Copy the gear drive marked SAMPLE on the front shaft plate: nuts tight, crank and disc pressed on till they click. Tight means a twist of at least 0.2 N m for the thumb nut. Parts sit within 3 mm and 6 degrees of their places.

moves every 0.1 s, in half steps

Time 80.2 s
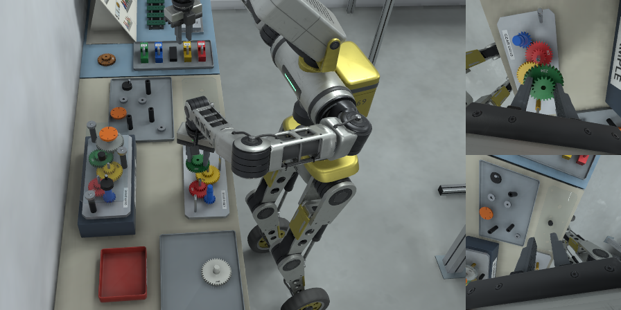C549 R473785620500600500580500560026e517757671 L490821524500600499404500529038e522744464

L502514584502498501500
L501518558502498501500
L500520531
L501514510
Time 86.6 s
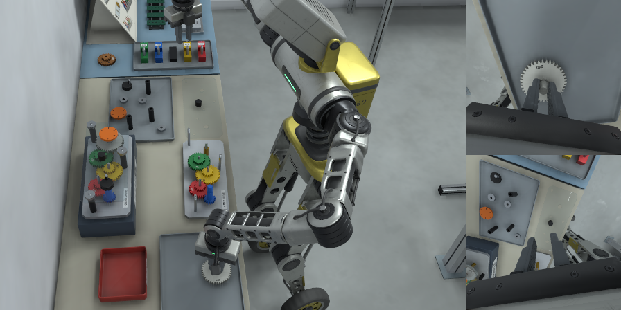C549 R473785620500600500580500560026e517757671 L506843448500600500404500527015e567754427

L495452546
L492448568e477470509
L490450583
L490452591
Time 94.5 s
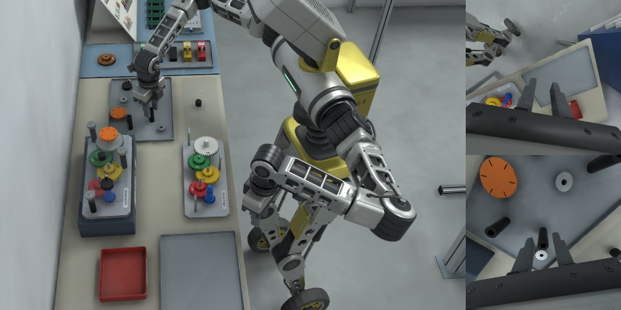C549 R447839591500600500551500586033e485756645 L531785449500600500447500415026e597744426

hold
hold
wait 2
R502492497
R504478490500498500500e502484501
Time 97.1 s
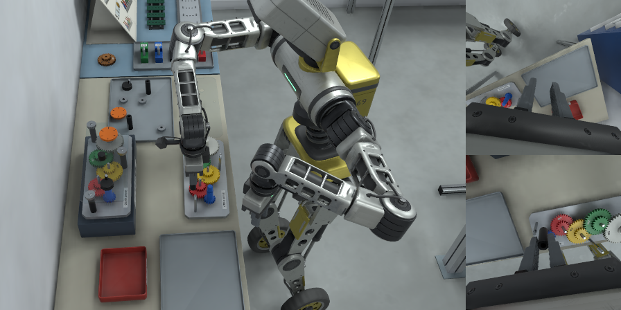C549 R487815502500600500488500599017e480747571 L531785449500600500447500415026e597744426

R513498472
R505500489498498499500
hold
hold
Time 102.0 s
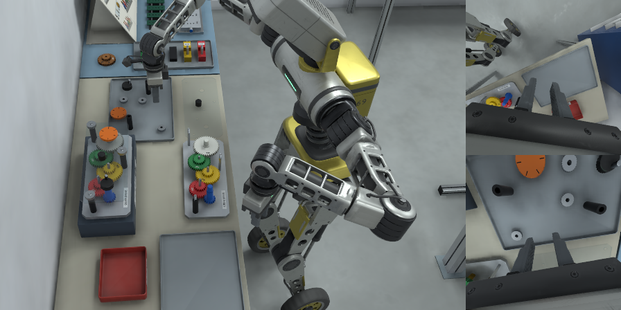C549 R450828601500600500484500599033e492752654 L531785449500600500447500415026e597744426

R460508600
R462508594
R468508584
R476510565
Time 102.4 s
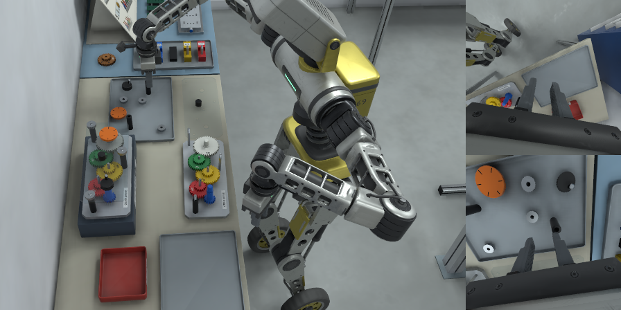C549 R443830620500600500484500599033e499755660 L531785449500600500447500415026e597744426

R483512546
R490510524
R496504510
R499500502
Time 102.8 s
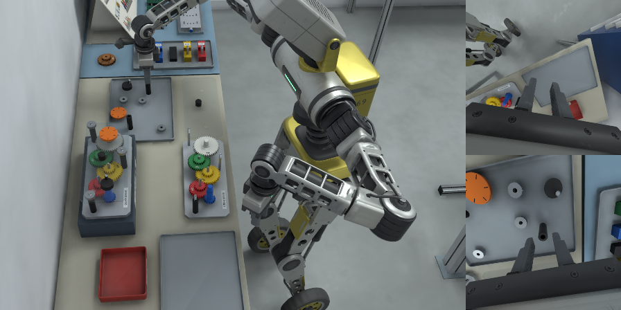C549 R441832625500600500484500599033e500756661 L531785449500600500447500415026e597744426

hold
hold
R498516499
R499532497
R501536498
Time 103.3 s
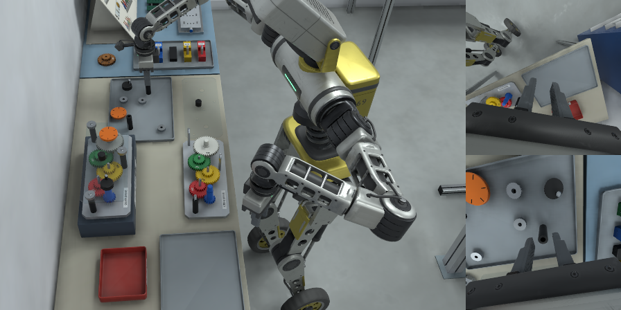C549 R441834625500600500484500599033e499756660 L531785449500600500447500415026e597744426

R500528500
R502516501
hold
R500500500
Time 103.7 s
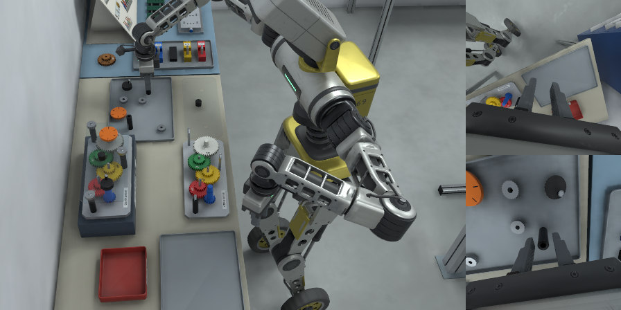C549 R441839625500600500484500599033e498757659 L531785449500600500447500415026e597744426

hold
R500500500500500500467
hold
hold
hold
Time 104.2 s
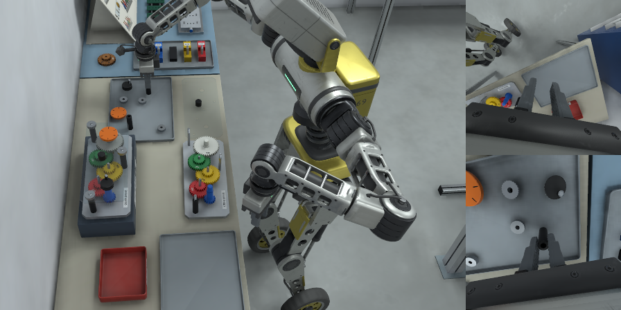C549 R441839625500600500484500599016e498757659 L531785449500600500447500415026e597744426

R501496498
R504484493
R510472485
R524466466500504500500
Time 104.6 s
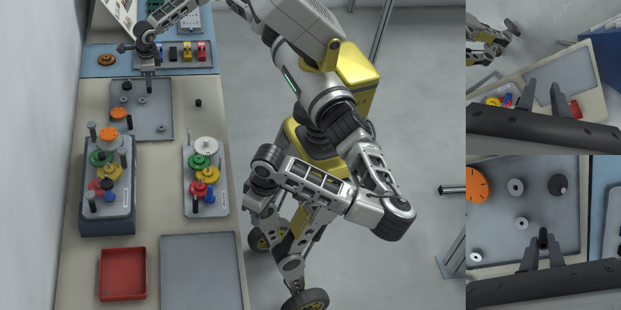C549 R442835622500600500485500599016e499757660 L531785449500600500447500415026e597744426

R539464449500506500500
R552466433500508500500e503486499
R558472423498508499500
R561474418499508497500
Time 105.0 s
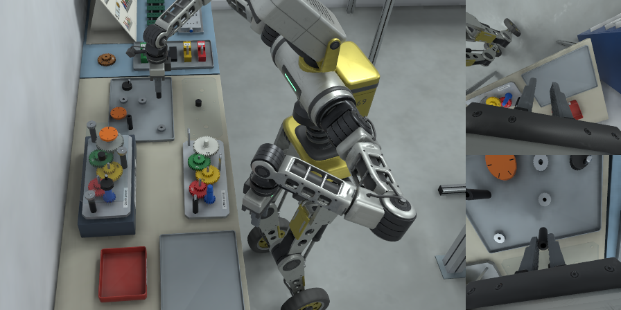C549 R454828607500600500491500600016e500754661 L531785449500600500447500415026e597744426

R562476416501508498500
R562474416500510500500
R562474416498510499500
R563476419498508499500e465480461
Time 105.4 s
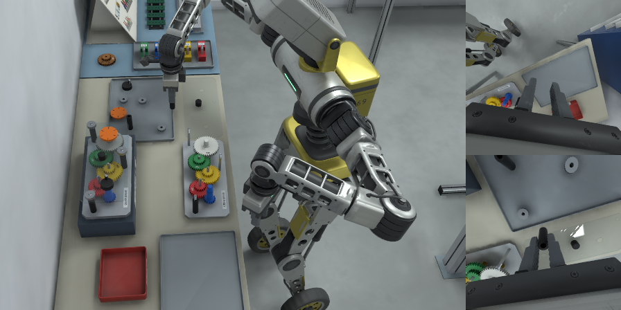C549 R467822589500600500497500600016e494752656 L531785449500600500447500415026e597744426

R563476419500508500500
R561476418500510500500
R561476418499510497500
R561476418498510499500
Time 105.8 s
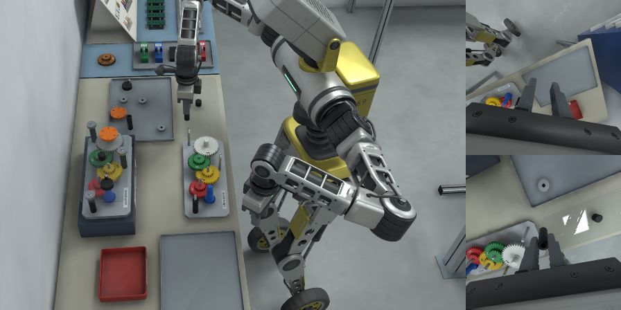C549 R478818574500600500503500600016e485748644 L531785449500600500447500415026e597744426

R562476416498508499500e459474419
R564478417498508499500e463472406
R562482416500510500500e466474400
R564488417500510500500e473480393
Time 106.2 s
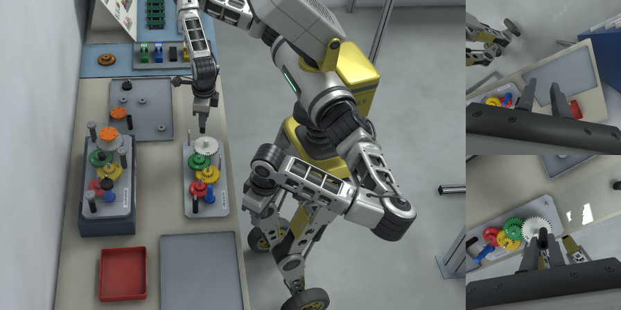C549 R492813556500600500510500600016e477742625 L531785449500600500447500415026e597744426

R561492418498510499500e482482394
R557496425498508499500e489490401
R548500436498506499500
R532508456498504499500
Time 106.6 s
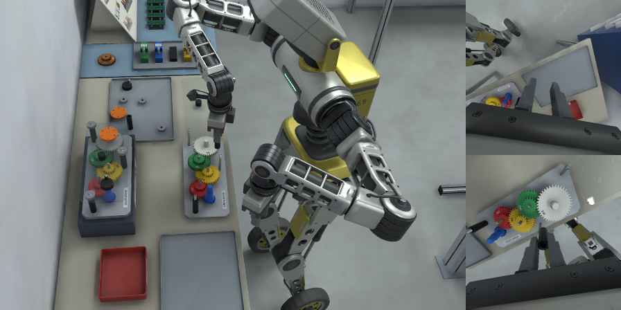C549 R505813539500600500516500599016e474740603 L531785449500600500447500415026e597744426

R519512474500504500500
R509510489500502500500
hold
hold
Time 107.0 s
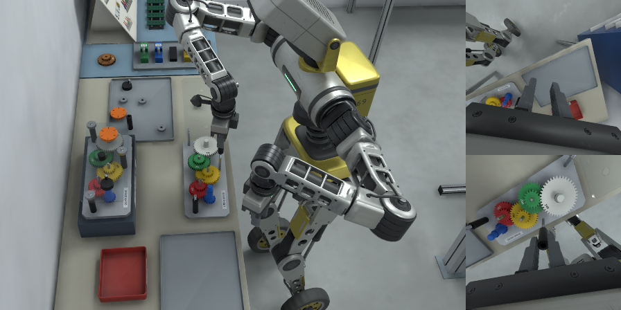C549 R506814537500600500517500599016e474741598 L531785449500600500447500415026e597744426

hold
R499506502
R499514502
R500518500
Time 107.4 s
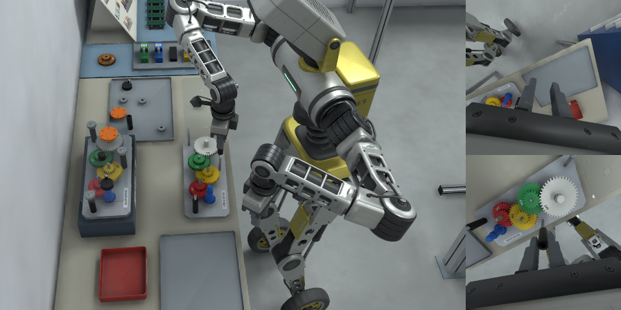C549 R506816537500600500517500599016e473741598 L531785449500600500447500415026e597744426

R500520500
R500532500
R500542500
R500550500
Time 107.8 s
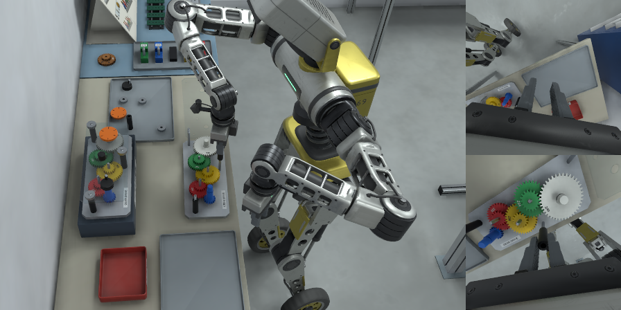C549 R506822537500600500517500599017e473745597 L531785449500600500447500415026e597744426

R499554502
R499552502
R500548500
R500536500e500516488
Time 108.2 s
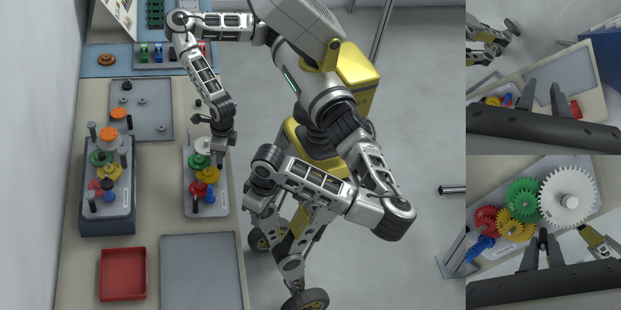C549 R506834537500600500517500599016e472752595 L531785449500600500447500415026e597744426

R500524500
R499512502
hold
hold
R500500500500500500516
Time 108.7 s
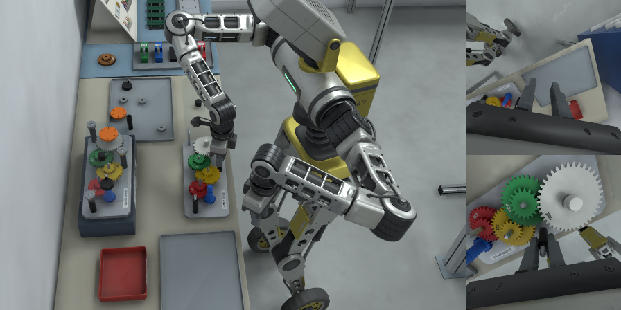C549 R506836537500600500517500599016e472753594 L531785449500600500447500415026e597744426

hold
hold
hold
R500496500
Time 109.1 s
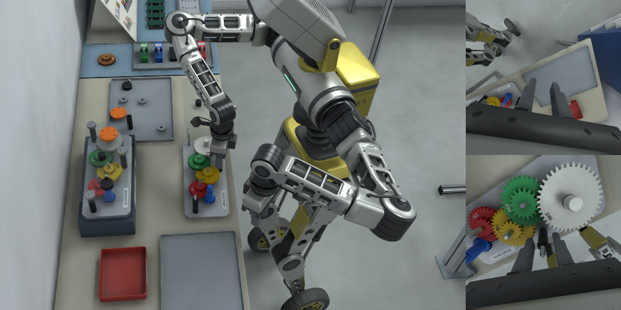C549 R506836537500600500517500599032e472753594 L531785449500600500447500415026e597744426

R500484500
R499468502
R496452502
R490444505
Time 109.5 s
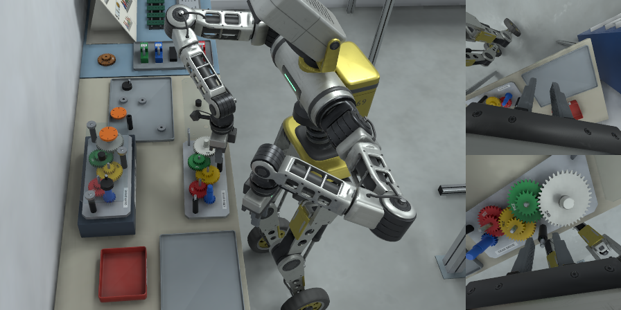C549 R506829537500600500517500599032e472750596 L531785449500600500447500415026e597744426

R467450519
R438462534
R419478546500498500500
R411492551
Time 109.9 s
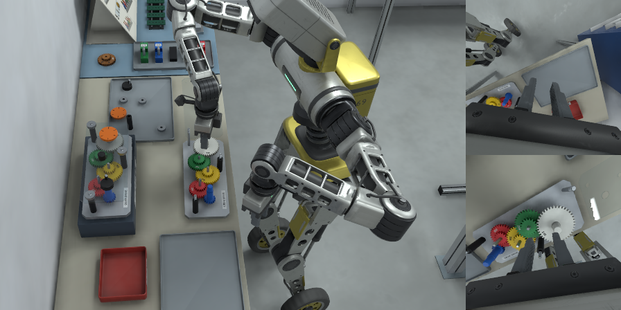C549 R492822545500600499516501599032e473745609 L531785449500600500447500415026e597744426

R409500554e512498574
R409504551
R409506551500498500500
R409510551
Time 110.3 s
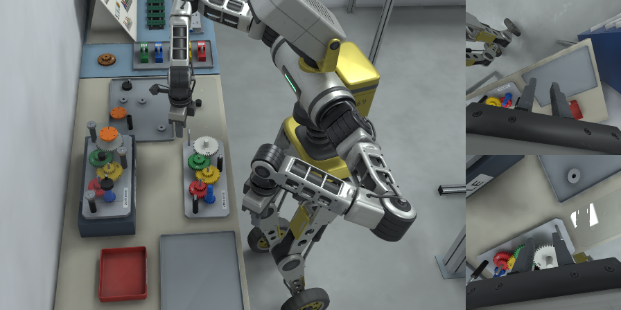C549 R473822556500600499515501599032e476746624 L531785449500600500447500415026e597744426

R410512552
R410514552
R410516552502498501500
R411516551
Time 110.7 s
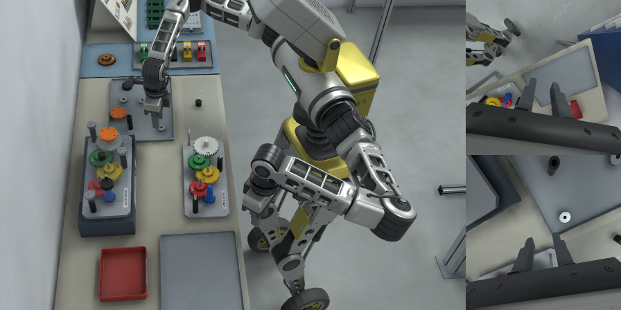C549 R453826568500600500514500599032e478749632 L531785449500600500447500415026e597744426

R411518551e501508506
R412516549
R420516544
R432516537499498502500
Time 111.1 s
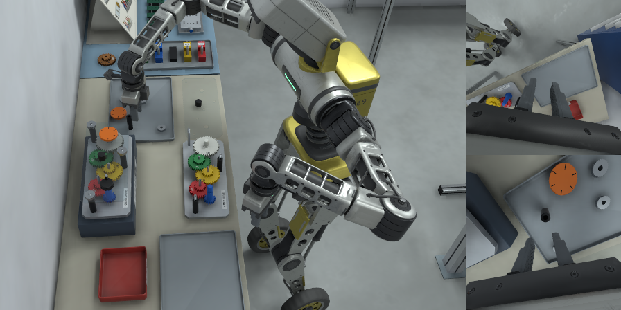C549 R436829578501600500514500599032e478752632 L531785449500600500447500415026e597744426

R451516526
R470514517
R486508508502500501500
hold
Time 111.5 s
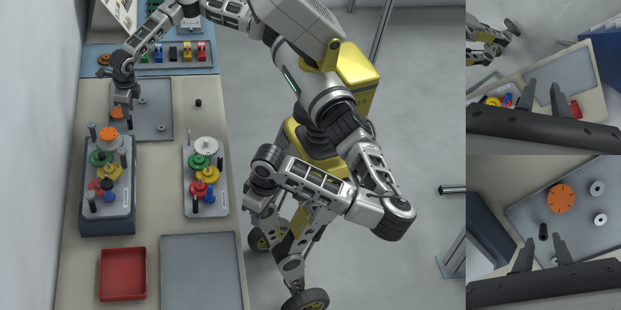C549 R430832581500600500513500599032e477754631 L531785449500600500447500415026e597744426

hold
hold
hold
R500518500
R500532500
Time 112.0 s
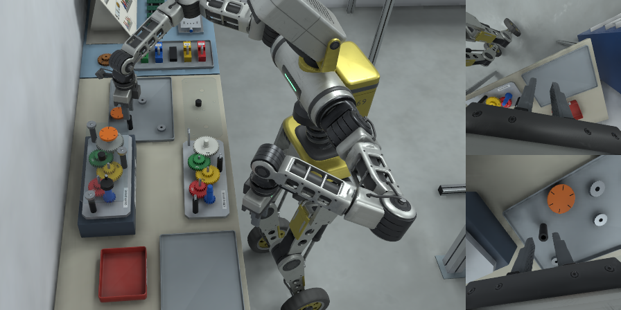C549 R430833581500600500514500599032e477755630 L531785449500600500447500415026e597744426

R500536500
R500528500
hold
R500504500
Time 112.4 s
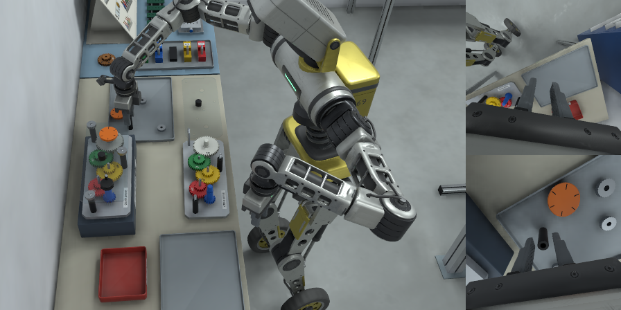C549 R430839581500600500514500599032e477757629 L531785449500600500447500415026e597744426

hold
hold
R500500500500500500467
hold
hold
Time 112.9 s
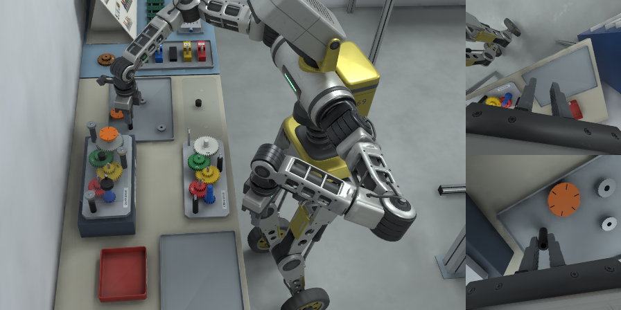C549 R430839581500600500514500599017e477757629 L531785449500600500447500415026e597744426

hold
R503492499
R511476497
R527462491
R549452482500498500500
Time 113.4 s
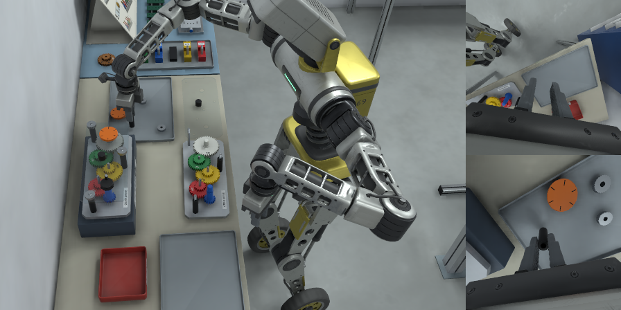C549 R433834580500600500514500599017e478755631 L531785449500600500447500415026e597744426

R571450474
R586452469498498499500
R592456466499496497500e511470516
R595456465
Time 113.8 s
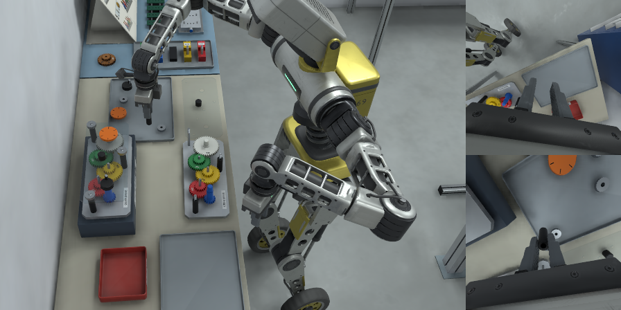C549 R450824574499600499511501599017e480749636 L531785449500600500447500415026e597744426

R596456464501498498500
R596458464500498500500
R592462466501496498500
R583468470
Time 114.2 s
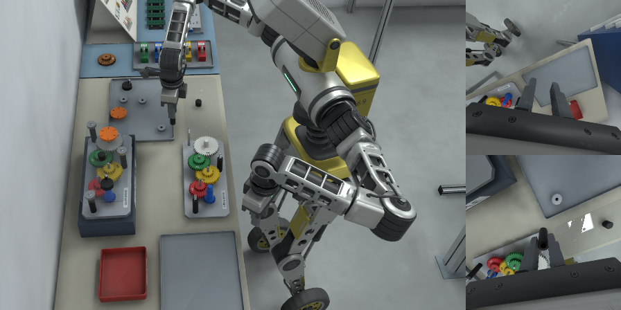C549 R467816567499600500510500600017e481744636 L531785449500600500447500415026e597744426

R565482475
R544502483498498499500
R524512492
hold
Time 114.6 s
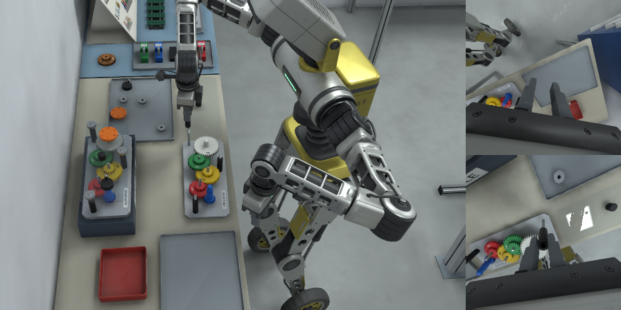C549 R480814562500600500508500600017e480743633 L531785449500600500447500415026e597744426

hold
hold
R500506500
R500514500
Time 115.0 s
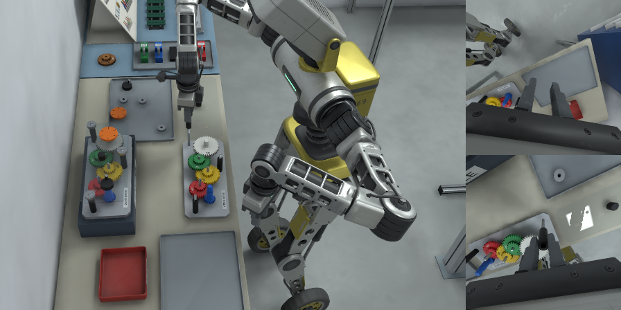C549 R480815562500600500508500600017e480744633 L531785449500600500447500415026e597744426

R498518499e498500496
R498522499
R500532500
R500542500
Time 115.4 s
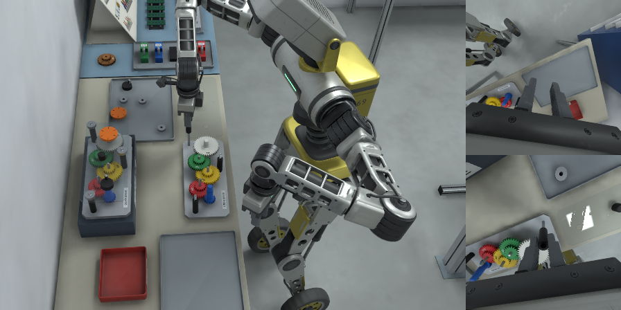C549 R480821562500600500508500600017e479745632 L531785449500600500447500415026e597744426

R500548500
R500552500
R500552500
R500548500
